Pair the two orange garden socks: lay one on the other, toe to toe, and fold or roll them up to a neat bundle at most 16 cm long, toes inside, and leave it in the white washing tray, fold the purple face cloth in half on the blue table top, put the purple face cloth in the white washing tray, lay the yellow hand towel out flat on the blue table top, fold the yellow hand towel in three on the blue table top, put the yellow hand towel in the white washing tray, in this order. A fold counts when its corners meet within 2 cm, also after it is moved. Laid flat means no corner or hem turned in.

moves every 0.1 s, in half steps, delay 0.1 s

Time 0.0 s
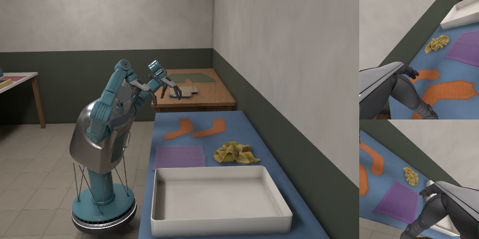C522 R452622617500600500597500474096t515488623i521606624m504606625e406618569 L484639696500600500403500526096t515512623i521394624m504394625e466624767

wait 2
L500502500
R500502500e497498498 Le499496502
Re495494496 Le498494503
Re496492495 L500500500e496492505
Re496492495 Le498492506
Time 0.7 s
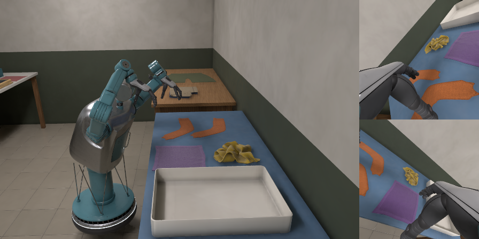C522 R452622617500600500597500474096t515488623i521606624m504606625e405617569 L484639696500600500403500526096t515512623i521394624m504394625e465623768

R503502500e494490495 Le496490505
Re492490494 Le495488506
Re490488493 Le494486508
Re490486493 L500502500e494484508
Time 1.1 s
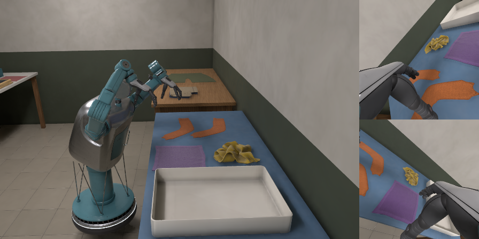C522 R452622617500600500597500474096t515488623i521606624m504606625e404615568 L484639696500600500403500526096t515512623i521394624m504394625e465621769

Re489484492 Le494484508
Re486482492 Le493482510
Re486482492 Le493480510
Re486480492 Le491478508
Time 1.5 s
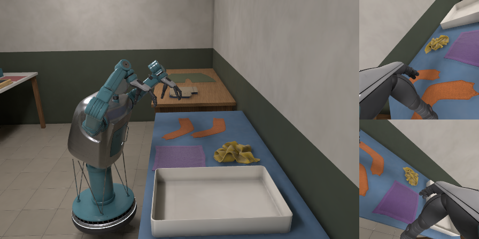C522 R452622617500600500597500474096t515488623i521606624m504606625e402611566 L484639696500600500403500526096t515512623i521394624m504394625e463617771

Re486480492 Le491478508
Re486480492 L502502501e491478508
Re488480493 Le491478508
Re488478493 Le492478507
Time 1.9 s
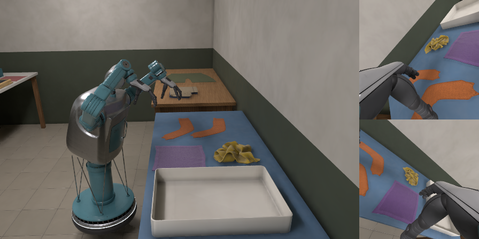C522 R452622617500600500597500474096t515488623i521606624m504606625e399607565 L484639696500600500403500526096t515512623i521394624m504394625e461613773

Re485476494 Le492476507
R500502500e485476494 Le491474506
Re486478495 Le491474506
Re488478496 Le491476506
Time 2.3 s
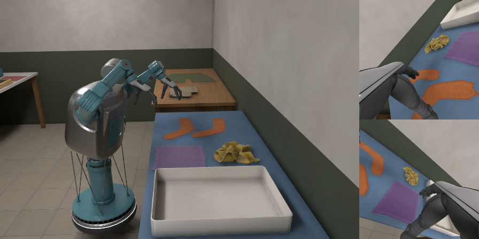C522 R452623617500600500597500474096t515488623i521606624m504606625e395601563 L484639696500600500403500526096t515512623i521394624m504394625e459606775

Re488478496 Le494478505
Re488476496 Le492476504
Re488474496 Le492474504
Re487474498 Le492474504
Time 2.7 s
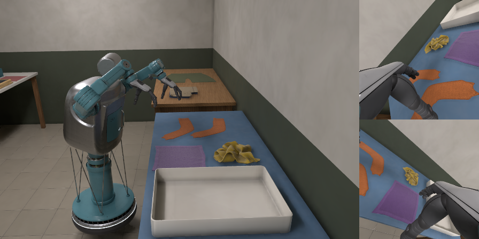C522 R452623617500600500597500474096t515488623i521606624m504606625e393597562 L485639696500600500403500526096t515512623i521394624m504394625e458602775

Re490476497 Le493476502
R500500500e490476497 L500500500e493476502
Re490474497 Le493474502
Re488472499 Le492472501
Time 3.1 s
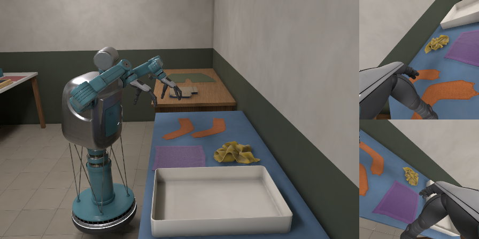C522 R452623617500600500597500474096t515488623i521606624m504606625e391591562 L485639696500600500403500526096t515512623i521394624m504394625e456597776

Re491476498 Le494474501
R500500500e491476498 Le494476501
Re491476498 Le494476501
Re493476500 Le494478501
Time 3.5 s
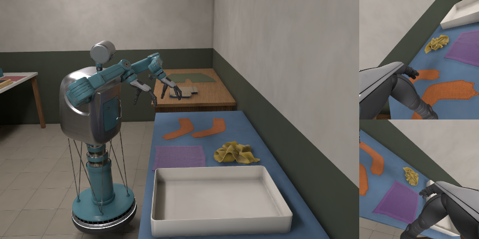C522 R452623617500600500597500474096t515488623i521606624m504606625e389586562 L485639696500600500403500526096t515512623i521394624m504394625e455591776

Re493476500 Le496478499
Re493476500 Le496478499
R498498499e494478501 Le496478499
Re496478499 L498498499e496478499
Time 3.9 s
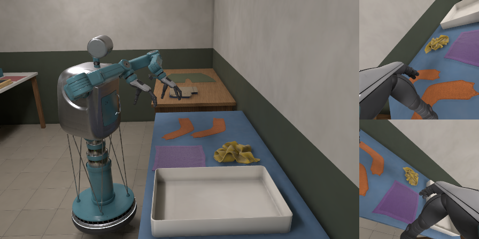C522 R452623617500600500597500474096t515488623i521606624m504606625e388581562 L485639696500600500403500526096t515512623i521394624m504394625e454586776

Re494474501 Le495476496
Re496474502 Le495474496
Re497480500 Le497478498
hold
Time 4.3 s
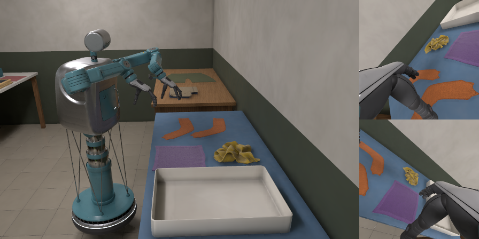C522 R452622616500600500597500474096t515488623i521606624m504606625e386576562 L484639696500600500403500526096t515512623i521394624m504394625e453581775

Re499488502 Le497490500
R500498500
Re499486502 L500494500e498486499
R499500502 Le498490499
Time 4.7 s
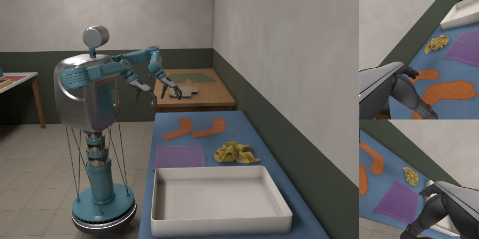C522 R452622616500600500597500474096t515488623i521606624m504606625e386573562 L485639696500600500403500526096t515512623i521394624m504394625e452579775

hold
Re498496499 Le499498502
hold
hold
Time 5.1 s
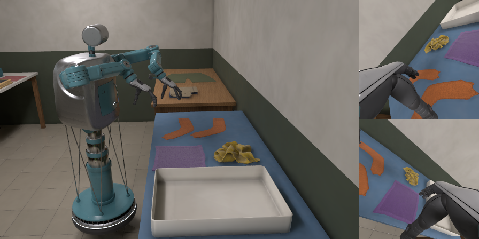C522 R452623617500600500597500474096t515488623i521606624m504606625e386572562 L484639696500600500403500526096t515512623i521394624m504394625e452577774

hold
hold
hold
hold
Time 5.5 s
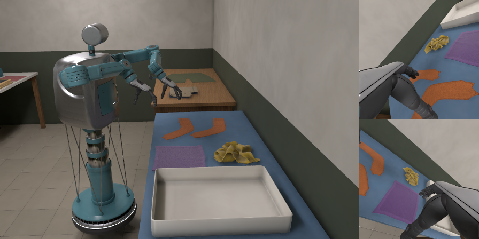C522 R452622617500600500597500474096t515488623i521606624m504606625e386571562 L484639696500600500403500526096t515512623i521394624m504394625e452577774

B503504498
B509512492
B516522484
B524532478
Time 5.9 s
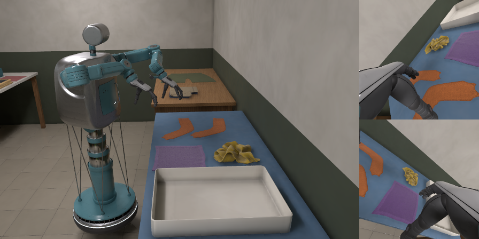C522 R454622617500600500596500472096t515488623i521606624m504606625e387571564 L487639696500600500404500528096t515512623i521394624m504394625e455577775

R503500502 B530540473
L503502502 B534545468
B537548466
B538549466
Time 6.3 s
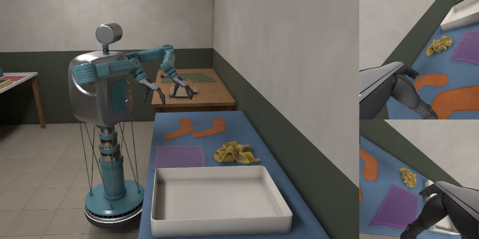C522 R465622623500600500593500464096t515488623i521606624m504606625e393571574 L506639698500600500407500536096t515512623i521394624m504394625e478577779

B536547467
B532543470
B527537474
B521528480
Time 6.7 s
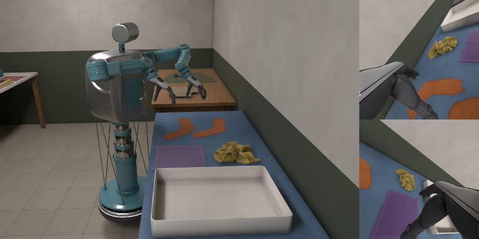C522 R479622628500600500589500455096t515488623i521606624m504606625e402571586 L527639699500600500411500545096t515512623i521394624m504394625e508577782

B514518487
B506508494
hold
hold
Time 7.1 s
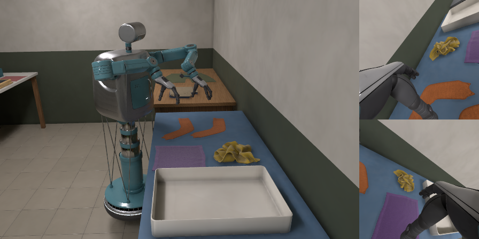C522 R484622628500600500588500452096t515488623i521606624m504606625e407571591 L534639698500600500412500548096t515512623i521394624m504394625e520577782

hold
hold
hold
hold
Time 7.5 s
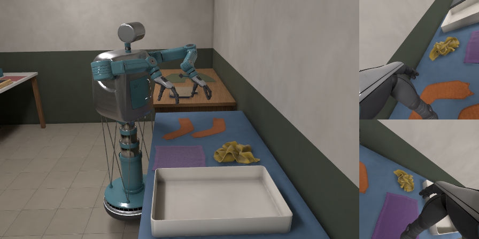C522 R483622628500600500588500452096t515488623i521606624m504606625e406571591 L533639698500600500412500548096t515512623i521394624m504394625e520577782

Rt500501501i500499501m500498500 L512514514500510500500t500499500i500501500m500502500
Rt500507501i500493501m500493500 L527532530500520500500t500493501i500507501m500507500
Rt500511501i500488501m500488500 L539546547500528500500t500489501i500512501m500512500
Rt500515501i500486500m500488500 L548554556498532499500t500485501i500514501m500512500
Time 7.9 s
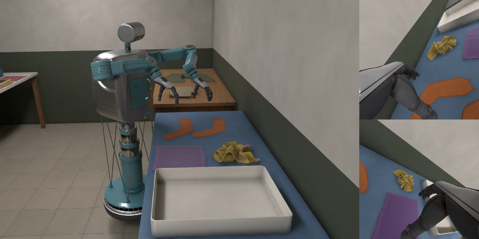C522 R483622628500600500588500452093t515493624i521600625m504601625e406571591 L537643702500600500417500556093t515507624i521400625m504399625e519580787

Rt500513500i500488500m500488500 L550558560498536499500t500487500i500512500m500512500
Rt500512500i500488500m500488500 L550560560498536499500t500488500i500511500m500512500e478518556
Rt500513500i500488500m500488500 L551558559500536500500t500487500i500511500m500512500
Rt500512500i500489500m500488500 L551558559500538500500t500488500i500511500m500512500
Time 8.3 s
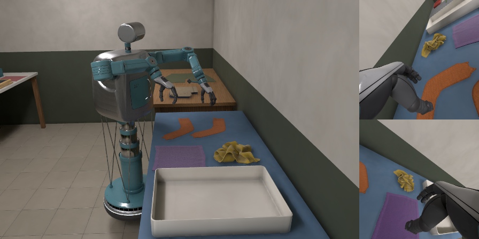C522 R483622628500600500588500452060t515509624i521583625m504585625e406571591 L548656715500600499435501576060t515491624i521416626m504415625e515585800

Rt500504500i500498500m500499500 L548556556498536499500t500496500i500502500m500501500
Rt500498500i500499500m500499500 L546552555498532499500t500502500i500501500m500501500
Rt500502500i500498500m500496500 L546550552500532497500t500498500i500503500m500504500
Rt501510499i500492499m500495499 L547552553501534498500t500490499i500509499m500505499
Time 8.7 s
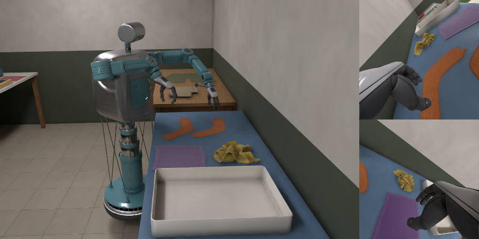C522 R483622628500600500588500452047t515515625i521576625m504578625e406571591 L559669728500600499458501591047t515485625i521423626m504422625e513591804

Rt500501500i500498500m500498500 L549554555500536500500t500499500i500502500m500502500
Rt500505499i500496499m500497499 L549558555498538499500t500496500i500503500m500502500
Rt499498500i500502500m500499500 L544554551498534499500t500502500i500498500m500501500
L537544543498528499500m500501500
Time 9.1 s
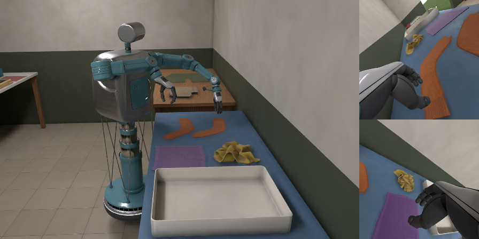C522 R483622628500600500588500452037t515521624i521572625m504574625e406571591 L568680739500600498480502598038t515480624i521428625m504425625e514601801

L527528530500520497500
hold
hold
hold
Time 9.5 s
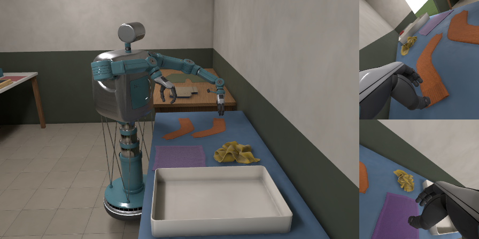C522 R483622628500600500588500452040t515519624i521574625m504574625e406571591 L573685744500600497491503600040t515481624i521426625m504426625e515608794

L502500501500500500500
Le494518501
Le489528504
Le488530503
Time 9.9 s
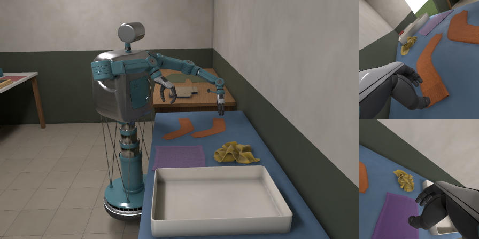C522 R483622628500600500588500452040t515519624i521574625m504574625e406571591 L573685744500600497491503600040t515481624i521426625m504426625e514609795

Le490528500
Le488528499
Le490530497
L500500500e489530494
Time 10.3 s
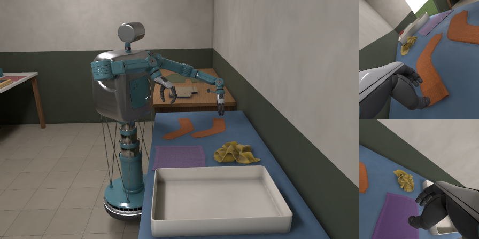C522 R483622628500600500588500452040t515519624i521574625m504574625e406571591 L573685744500600497491503600040t515481624i521426625m504426625e512616795

Le489530492
Le490528490
Le490530487
Le489530484
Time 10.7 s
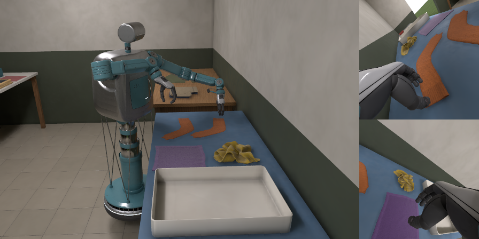C522 R483622628500600500588500452040t515519624i521574625m504574625e406571591 L573685744500600497491503600040t515481624i521426625m504426625e510622793

Le489530482
Le490528480
Le491528476
Le490526473
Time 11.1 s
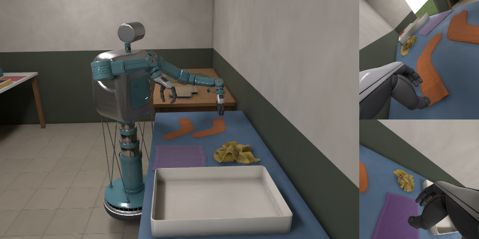C522 R483622628500600500588500452040t515519624i521574625m504574625e406571591 L573685744500600497491503600040t515481624i521426625m504426625e507628789

Le493524470
Le492522467
Le494520465
Le495518464
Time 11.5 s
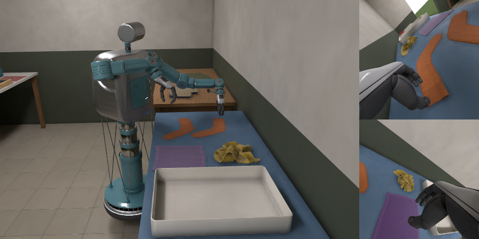C522 R483622628500600500588500452040t515519624i521574625m504574625e406571591 L573685744500600497491503600040t515481624i521426625m504426625e505633783

Le496514459
Le497510460
hold
hold
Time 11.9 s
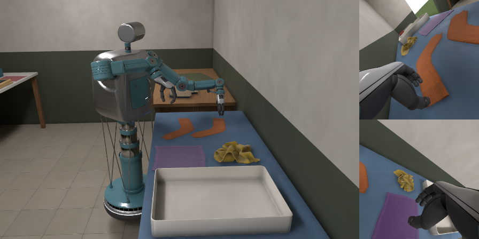C522 R483622628500600500588500452040t515519624i521574625m504574625e406571591 L573685744500600497491503600040t515481624i521426625m504426625e504637775

hold
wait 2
R502500501506502499500
R505498504511504498500
R506496505515506496500e495514496
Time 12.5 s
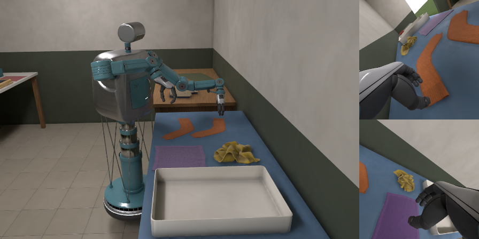C522 R483622629500600502587501452040t515519624i521574625m504574625e406571591 L573685744500600497491503600040t515481624i521426625m504426625e504637774

R508494506520508497500e495524494 Le500502493
R508494509528510499500e493528492
R509494514538514499500e492530494
R508496529550516500500e490536493
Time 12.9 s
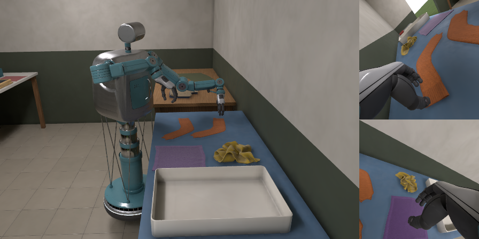C522 R485621631503598520584509446040t515519624i521574625m504574625e405577589 L573685744500600497491503600040t515481624i521426625m504426625e504637773

R509498547562518504500e496538495
R509500564572518511500e501538496
R508496576578518516500e508540499
R509486582584520521500
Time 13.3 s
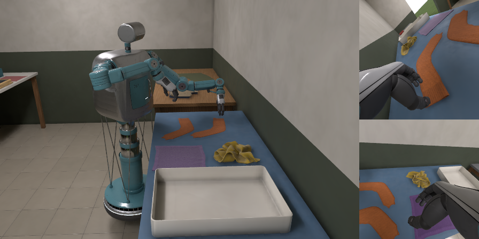C522 R487620642504582557577534445040t515519624i521574625m504574625e405583589 L573685744500600498491503600040t515481624i521426625m504426625e504637773

R511476581590524527500
R518462576594528531500
R526450562600530537500
R533440542603532543500
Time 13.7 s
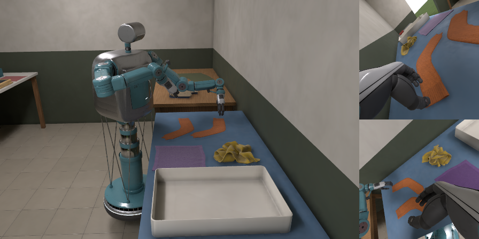C522 R490613660507531595558576471040t515519624i521574625m504574625e408592589 L573685744500600498491502600040t515481624i521426625m504426625e504637773

R544436518607536548500
R554440491609536555500
R564450465613536560500
R572466444613536566500
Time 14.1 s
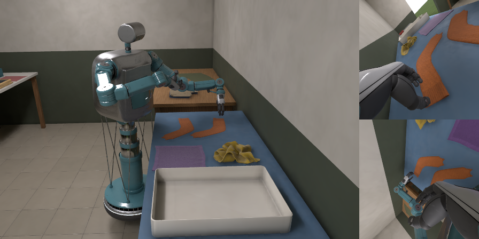C522 R500597665533463587526592529040t515519624i521574625m504574625e410604591 L573685744500600498491503600040t515481624i521426625m504426625e504637773

R577494435616532572500
R578528443618524579500e510562527
R574566468619516588500e518560533
R570598500619508595500e523562542
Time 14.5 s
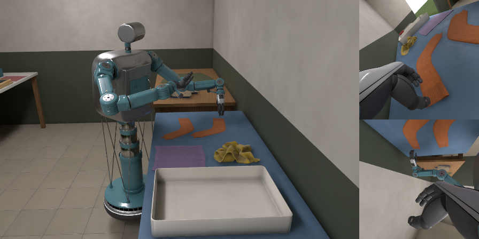C522 R518594650577442528501544590040t515519624i521574625m504574625e411617596 L573685744500600498491502600040t515481624i521426625m504426625e504637773

R564626531618502599500e530564550
R559648552613502606500
R553662560599508607500
R541654556577516601500
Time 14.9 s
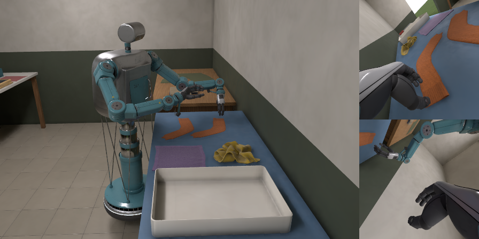C522 R533623653600504496505459591040t515519624i521574625m504574625e418630606 L573685744500600498491502600040t515481624i521426625m504426625e504637773

R524638551554518591500
R509622547539516582500
R496608545529514574500e535510539
R485594544521512568500e533508540
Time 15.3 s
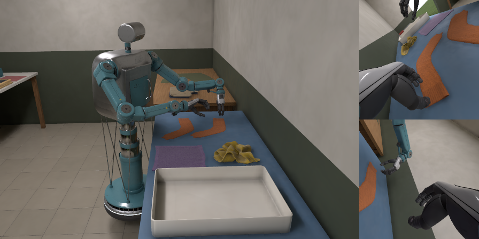C522 R538656664574567501552441562040t515519624i521574625m504574625e426636617 L573685744500600498491502600040t515481624i521426625m504426625e504637773

R477578540515510564500e531504536
R473564532508510556500e528500529
R474552521504508548500e526496525
R476538512500506540500e522494521
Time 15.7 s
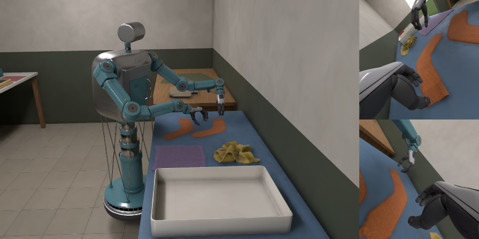C522 R532674673536593507579466550040t515519624i521574625m504574625e433637625 L573685744500600498491502600040t515481624i521426625m504426625e504637773

R481526506495504534500e520492517
R483520502492504527500
R487514498494504521500
R488510496495504516500
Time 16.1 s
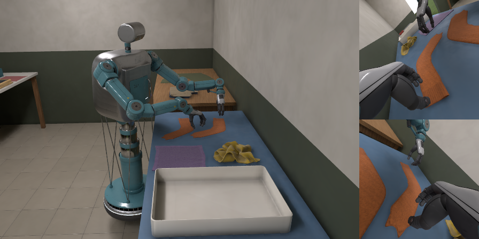C522 R527681675511599504587488547040t515519624i521574625m504574625e437636628 L573685744500600498491502600040t515481624i521426625m504426625e504637773

R492506497496502512500
hold
R500502500
hold
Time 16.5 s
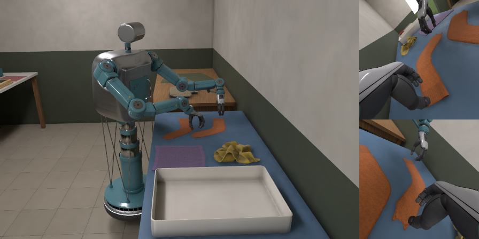C522 R525683674502600501589497546040t515519624i521574625m504574625e439635629 L573685744500600498491503600040t515481624i521426625m504426625e504637773

hold
hold
R497518500 L499516502
R494538501 L496532505
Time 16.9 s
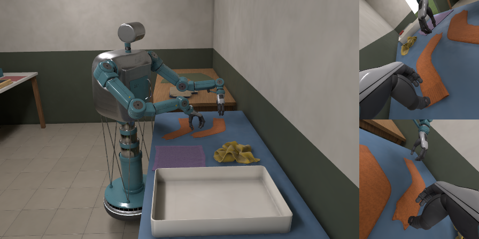C522 R525683674502600501589497546040t515519624i521574625m504574625e439635629 L573685744500600497491503600040t515481624i521426625m504426625e504637773

R495548504 L496540505
R498546503 L499540504
R499540502 L499538502
R498532499 L499532502
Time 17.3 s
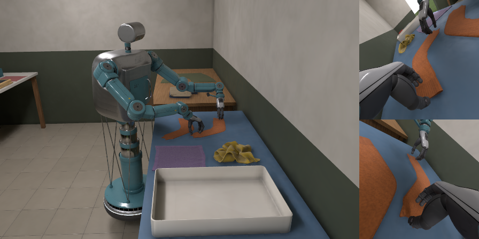C522 R524693675502600501589497546040t515519624i521574625m504574625e437638632 L572693745500600497491503600040t515481624i521426625m504426625e504637773

R498520499 L500518500
hold
R500508500499500502500
Rm500500501 Lt499499500
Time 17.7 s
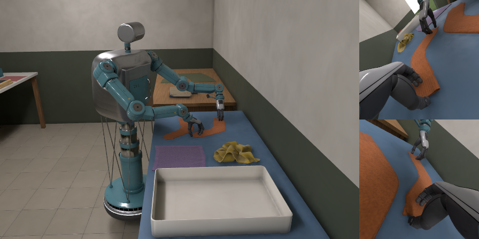C522 R524696675503600501589497546040t515519624i521574625m504574625e437639633 L572696745501600497491503600040t516481624i521426625m504426625e505636773

Rt501502500i500498500m500498500 Lt499498500i500502500m500502500
R502506501t500505500i500496500m500496500 L500508497t499495500i500504500m500505500
R503506502m500495500 L501506496i500504500
R506506502i500496500m500496500 L499506494i500504500m500505500
R506506502t501505500i500496500m500496500 L500506493t500496500i500504500m500505500
